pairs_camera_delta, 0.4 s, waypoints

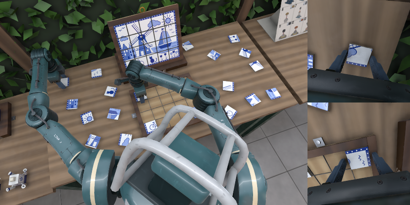R -67 -39 951, 5 44 90, -32 -85 43, 68. L -482 -112 1020, 4 44 90, -17 -88 44, 59. Base. Camera 864, -4 -44 -90

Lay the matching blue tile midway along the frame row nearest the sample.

R: position x=+0 y=-2 z=-4 rotation rx=-0.1 ry=+0.1 rz=+0.0 grip=+1 | L: position x=+0 y=-3 z=-5 rotation rx=+0.0 ry=+0.0 rz=+0.1 grip=-13 | base forward=+0 left=+0 turn_left=+0.1
